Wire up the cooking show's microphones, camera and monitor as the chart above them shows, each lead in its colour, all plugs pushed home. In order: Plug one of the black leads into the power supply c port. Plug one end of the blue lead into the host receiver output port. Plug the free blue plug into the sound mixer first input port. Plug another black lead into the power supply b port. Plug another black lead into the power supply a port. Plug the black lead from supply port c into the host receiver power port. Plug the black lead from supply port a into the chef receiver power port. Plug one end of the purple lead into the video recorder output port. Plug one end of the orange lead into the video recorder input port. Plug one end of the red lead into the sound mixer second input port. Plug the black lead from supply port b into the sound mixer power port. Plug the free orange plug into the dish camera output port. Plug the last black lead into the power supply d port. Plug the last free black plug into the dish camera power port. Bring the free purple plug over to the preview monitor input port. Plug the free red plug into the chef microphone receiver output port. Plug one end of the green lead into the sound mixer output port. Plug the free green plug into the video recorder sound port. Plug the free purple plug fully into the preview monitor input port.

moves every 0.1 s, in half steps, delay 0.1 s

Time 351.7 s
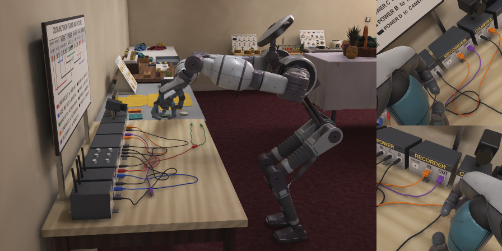C517 R471654755508594467402500479019t524531633i525586635m508554593e521594891 L483621690502600502599499486006t524461633i526423635m509445592e617591672

L521486475497522502500
L516490481498514501500
L509496491500508500500
hold
hold
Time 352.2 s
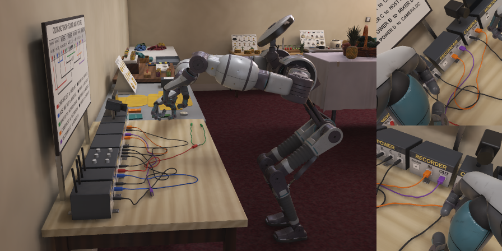C517 R471654754507594466402500479019t524531633i525586635m508554593e521595891 L487618685499600500596501471006t524461633i526423635m509445592e621592670

hold
hold
B500502500
B501505500
B501507500
B501509500
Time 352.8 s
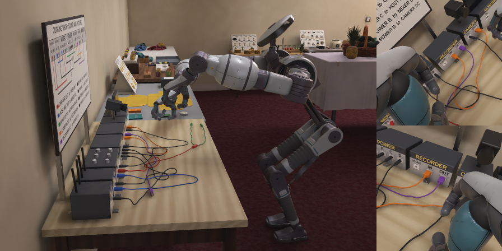C517 R471653754507594466402500479019t524531633i525586635m508554593e521595890 L487618685500600500596500471006t524461633i526423635m509445592e621592670

B502512500
B502515500
L499500498 B502517500
B502518500
B503520500
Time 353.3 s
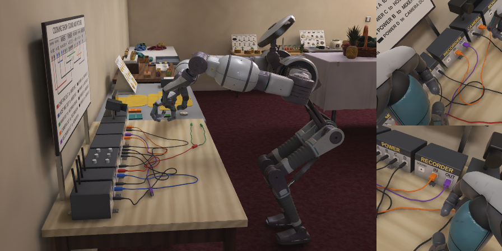C517 R470654747507594466402500479019t524531633i525586635m508554593e521595883 L487618678500600500596500471006t524461633i526423635m509445592e620592663

B504523500
B504525500
B504527500
B504529500
B504531500
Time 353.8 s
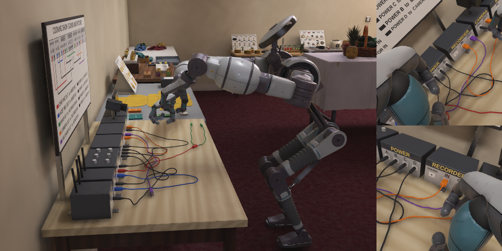C517 R470654735507594466402500479019t524531633i525586635m508554593e520595871 L486618666500600500596500471006t524461633i526423635m509445592e620592651

B504532500
B504534500
B505535500
B505537500
B506538500
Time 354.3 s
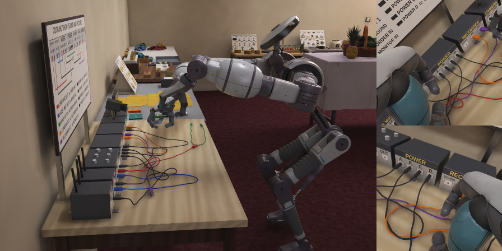C517 R469654718507594466402500479019t524531633i525586635m508554593e520595854 L485618649500600500596500471006t524461633i526423635m509445592e619592634

B506539500
R500500500 B506539500
B505540500
B505541500
B506542500
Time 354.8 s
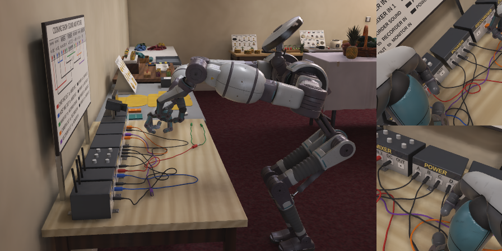C517 R468654698507594467402500479019t524531633i525586635m508554593e518595834 L484618628500600500596500471006t524461633i526423635m509445592e618592614

B506543500
B506543500
B506543500
B506542500
B506542500
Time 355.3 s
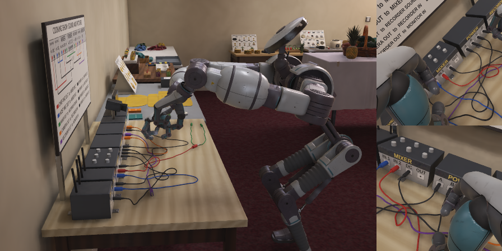C517 R467654675507594467402500479019t524531633i525586635m508554593e517595812 L483619606500600500596500471006t524461633i526423635m509445592e617592591

B506542500
B506542500
B505541500
B505540500
B505539500
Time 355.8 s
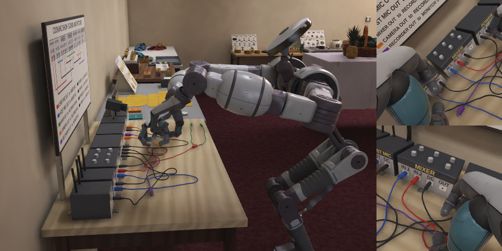C517 R466654653507594467402500479019t524531633i525586635m508554593e516595790 L482619584500600500596500471006t524461633i526423635m509445592e616592570

B506538500
B506537500
B505536500
B504535500
B504533500
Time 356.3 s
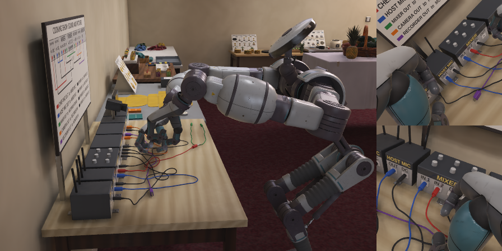C517 R465654634507594467402500479019t524531633i525586635m508554593e515595770 L481619565500600500596500471006t524461633i526423635m509445592e615592550

B505531500
B505530500
B504528500
B503526500
B503524500
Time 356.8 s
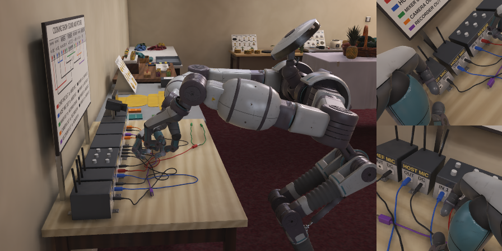C517 R464654618507594467402500479019t524531633i525586635m508554593e515595754 L480619548500600500596500471006t524461633i526423635m509445592e614592534

B503522500
B503520500
B503518500
B502515500
B502513500
